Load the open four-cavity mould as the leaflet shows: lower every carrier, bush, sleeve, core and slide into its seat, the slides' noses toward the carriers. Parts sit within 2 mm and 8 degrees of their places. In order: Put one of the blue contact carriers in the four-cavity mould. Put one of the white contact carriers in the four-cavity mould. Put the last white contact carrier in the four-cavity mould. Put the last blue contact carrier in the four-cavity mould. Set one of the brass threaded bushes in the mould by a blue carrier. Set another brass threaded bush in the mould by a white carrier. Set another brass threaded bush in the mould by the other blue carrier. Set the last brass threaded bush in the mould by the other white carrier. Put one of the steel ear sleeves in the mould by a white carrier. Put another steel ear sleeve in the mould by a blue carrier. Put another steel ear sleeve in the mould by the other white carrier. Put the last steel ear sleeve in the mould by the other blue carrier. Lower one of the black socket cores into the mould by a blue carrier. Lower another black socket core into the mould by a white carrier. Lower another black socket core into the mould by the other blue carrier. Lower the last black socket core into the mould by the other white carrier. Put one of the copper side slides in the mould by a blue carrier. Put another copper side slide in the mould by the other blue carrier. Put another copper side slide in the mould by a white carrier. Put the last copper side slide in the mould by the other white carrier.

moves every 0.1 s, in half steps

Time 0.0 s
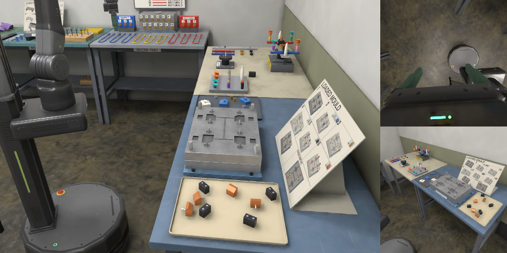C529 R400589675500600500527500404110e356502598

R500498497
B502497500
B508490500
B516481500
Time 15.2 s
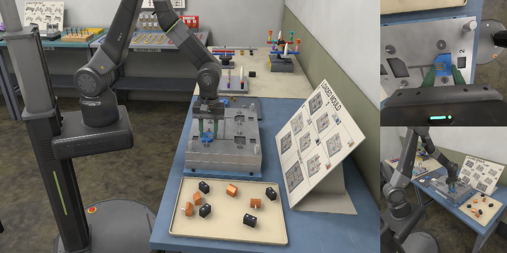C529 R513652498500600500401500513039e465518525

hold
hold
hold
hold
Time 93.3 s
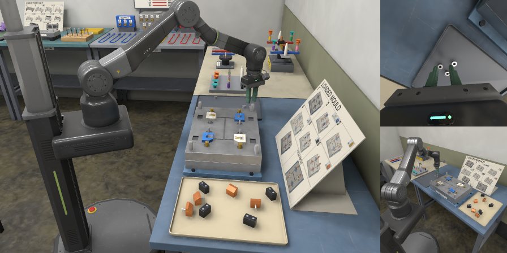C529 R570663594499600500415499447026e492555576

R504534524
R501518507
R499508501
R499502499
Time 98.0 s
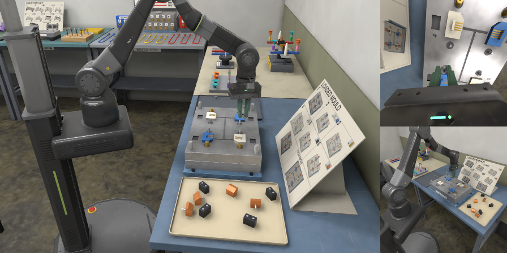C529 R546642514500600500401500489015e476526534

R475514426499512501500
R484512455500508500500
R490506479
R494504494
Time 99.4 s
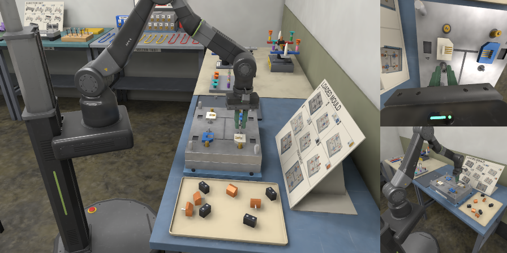C529 R543645503500600501400500496015e477527528

R497498503
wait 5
R499500501
R501502501
R501504501
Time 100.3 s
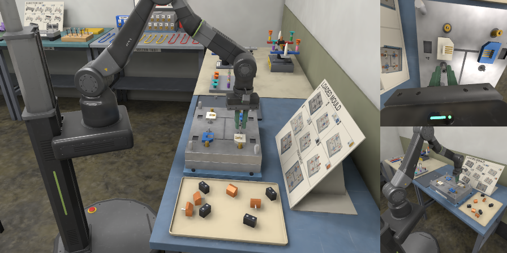C529 R543646503500600501400500496015e477527528

R499506501
R496508501
R496512501
R497516500
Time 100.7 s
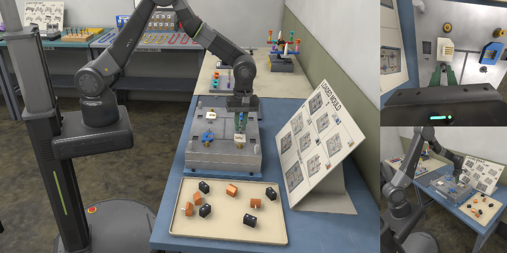C529 R543648503500600500400500496015e478528528

R499518501
R499514501
R499510501
R499506501499502499500
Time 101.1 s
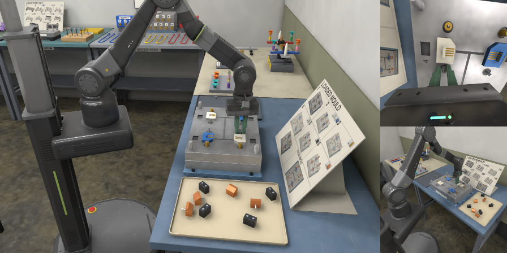C529 R543651503500600500400500496015e480530528

hold
R499500501500500500500
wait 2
R497500500500500500515
R497500500500500500514
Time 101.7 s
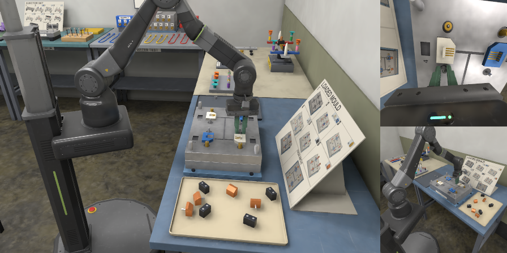C529 R543651503499600500400499496015e480530528

hold
hold
hold
hold
R497498503
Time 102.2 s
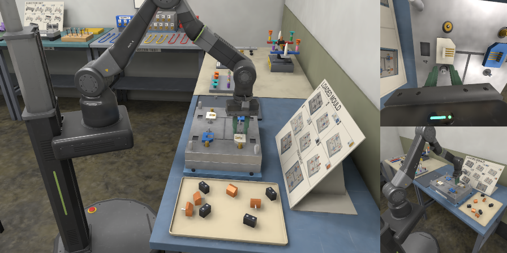C529 R543652503499600500400499496029e480530528

hold
hold
hold
R500484508
R504466521
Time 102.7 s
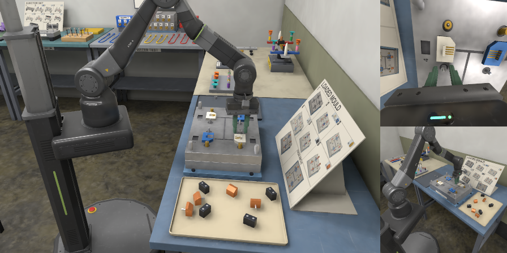C529 R543650504499600500400499496029e480529528

R508450548
R512442572
R516442591
R520450598
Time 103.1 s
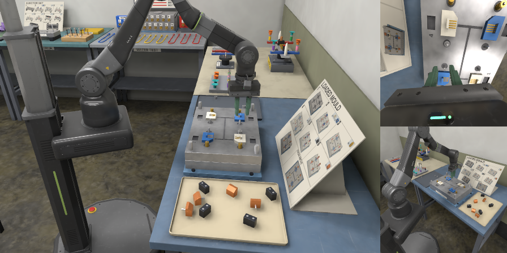C529 R547638520500600500400500496029e475525536

R521470605
R521486608
R521496611
R523500609
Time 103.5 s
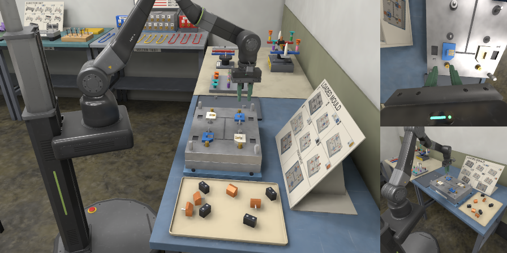C529 R552635544499600500400499496029e475525547

R520514606
R519530602
R519546596
R519560591
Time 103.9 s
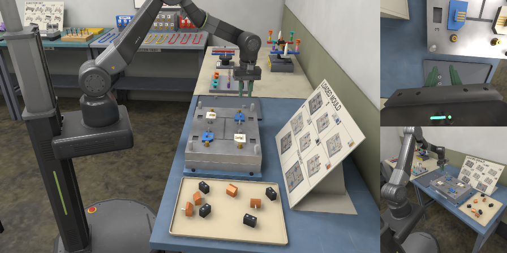C529 R557643566499600500400499496029e480532559

R517568586
R516570582
R515570578
R513568571
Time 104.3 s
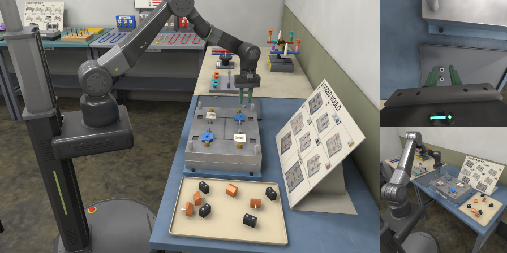C529 R561659584499600500400499496029e487544570

R509556550
R504538527
R501520510
R499508501
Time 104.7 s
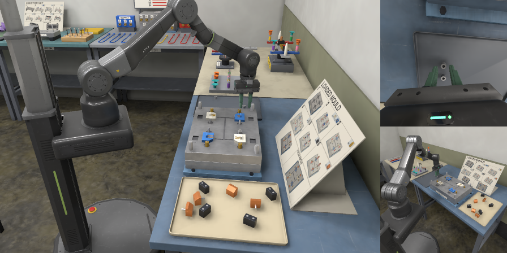C529 R562666589499600500400499496029e490551575

hold
R499500499
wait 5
R499498496
hold
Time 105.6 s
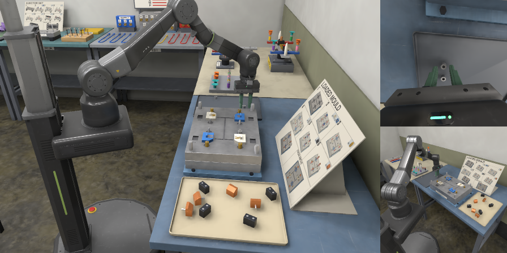C529 R562667589499600500400499496029e490552575

hold
hold
R499502499
R497506497
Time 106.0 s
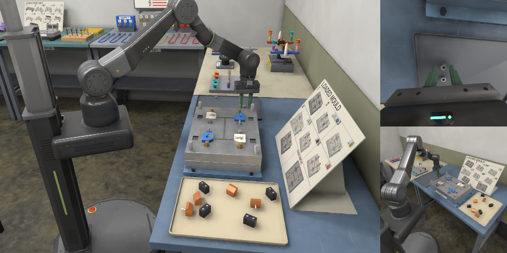C529 R562667589499600500400499496029e490552575

R499510496
R500512497
R499512499
R497510500
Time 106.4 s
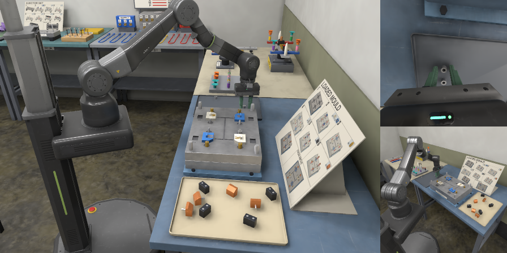C529 R562670588499600500400499496029e491553575

R497506500
R499504499
hold
R499500499499500499472
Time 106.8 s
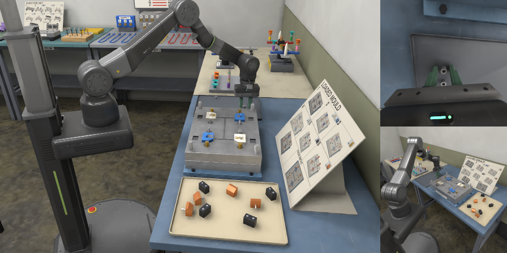C529 R562671588500600500400500496029e491554575

hold
hold
hold
hold
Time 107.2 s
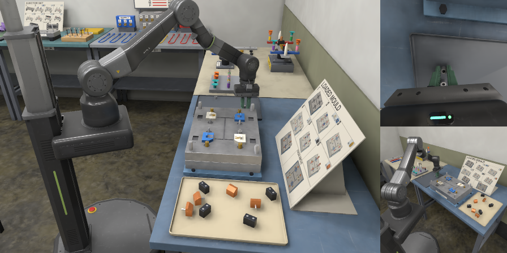C529 R562671588500600500400500496015e491554575

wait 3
R497484491
R493466482
R488446459
R482434439
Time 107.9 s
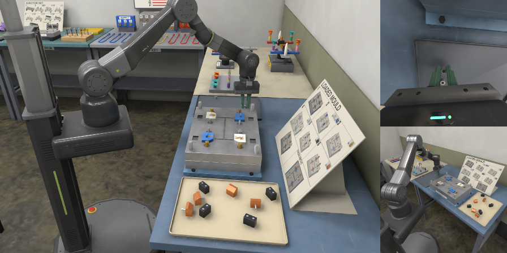C529 R561665584500600500400500496015e489548572

R481428426
R481428423
R480430422
R480434419
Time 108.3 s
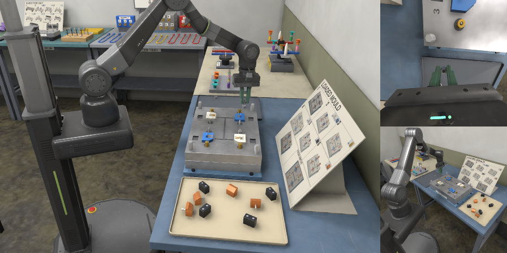C529 R557650568500600500400500496015e483536562

R478440415
R476450409
R474472405
R473494401
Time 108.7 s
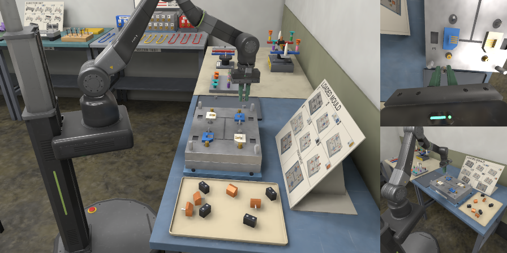C529 R553640551500600500400500496015e477527551

R474510399
R474514402
R477516413500500500500
R480516430
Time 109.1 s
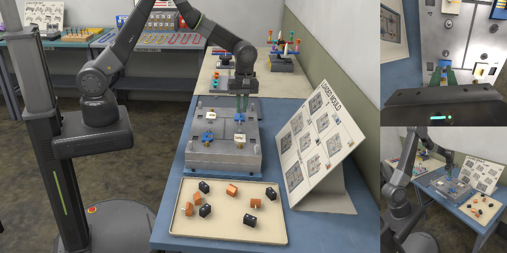C529 R547642527500600500400500496015e476526541

R486512457
R493506482
R497504494
R497504500
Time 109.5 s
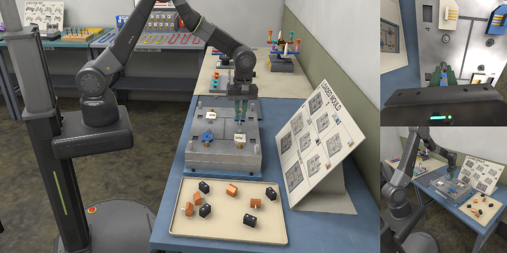C529 R545645521500600500400500496015e477526537

R499502501
hold
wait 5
R497498503
hold
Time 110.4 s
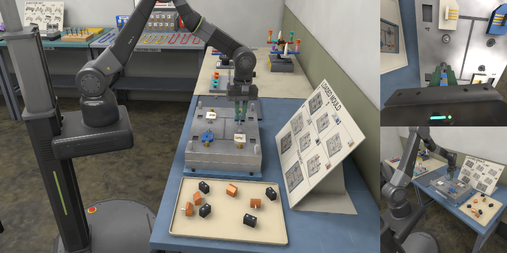C529 R546645521500600500400500496015e477526538

hold
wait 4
R500500500
R500502500
R497504500
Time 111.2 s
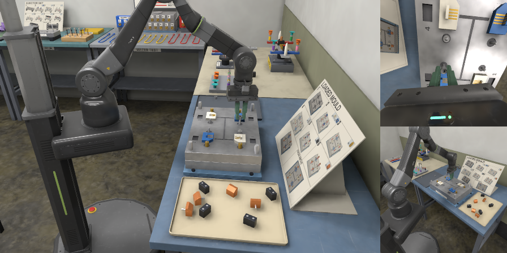C529 R546646521500600500400500496015e477527538

R497506500
R497508500
R499512501
R499516501
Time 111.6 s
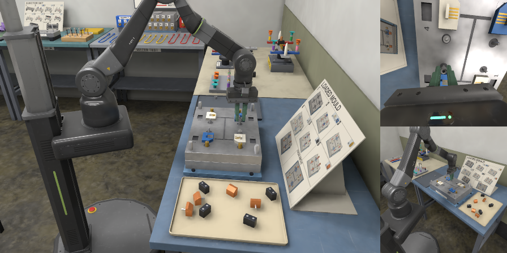C529 R546647521500600500400500496015e478528538

R497518500
R497516500
R497512500
hold
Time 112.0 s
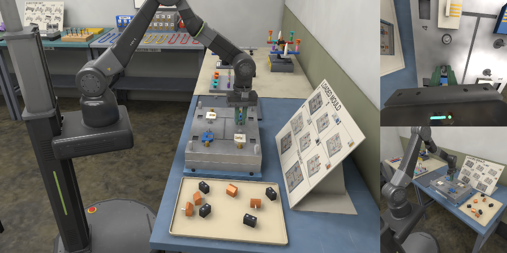C529 R546651521500600500400500496015e480529538

hold
R499500501500500500514
hold
hold
hold
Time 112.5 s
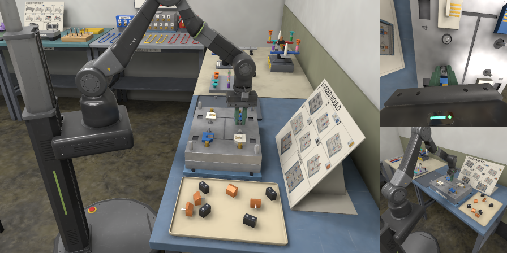C529 R546652521500600500400500496026e480529538

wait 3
R497498500
hold
hold
R499486507
R501472518
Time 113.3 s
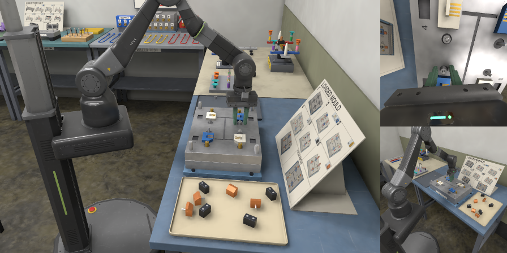C529 R546651522500600500400500496029e480529538

R507456541
R512450564
R516450582
R519460591
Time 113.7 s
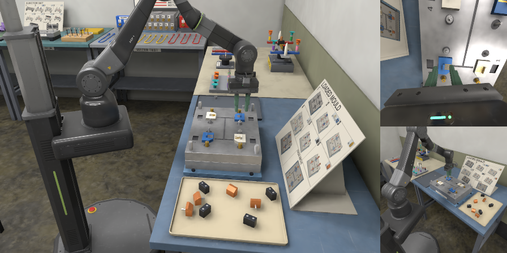C529 R549641534500600500400500496029e476526544

R519482596
R519506596
R519524596
R519534594
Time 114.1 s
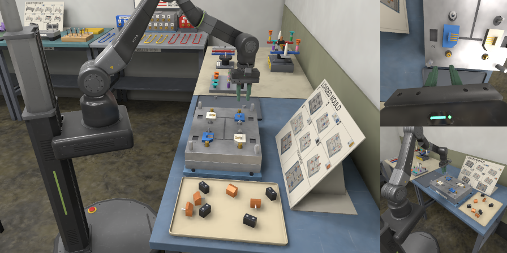C529 R553641555500600500400500496029e478529554

R517542589
R516546588
R517548589
R517550586
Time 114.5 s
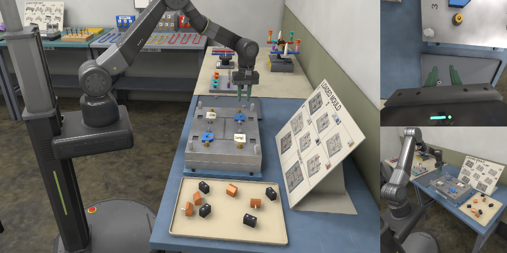C529 R558651575500600500400500496029e483538566

R517548586
R517546586
R515542578
R512538564
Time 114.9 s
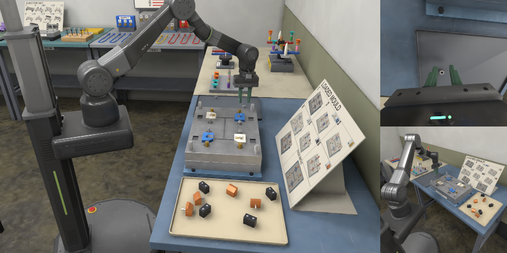C529 R562662593500600500400500496029e488549576

R508526540
R503514517
R500506506
R497504500
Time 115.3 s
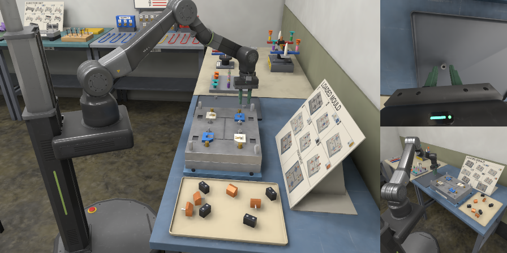C529 R563666599500600500400500496029e489554580

R499504499
hold
hold
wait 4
R499498496
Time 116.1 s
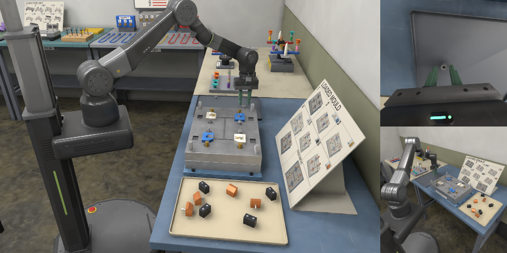C529 R563667599500600500400500496029e489554580

hold
hold
hold
R497502500
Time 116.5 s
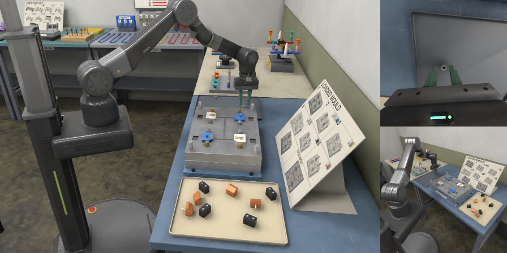C529 R563667598500600500400500496029e489554580

R497506500
R499510499
R499512499
R499512499
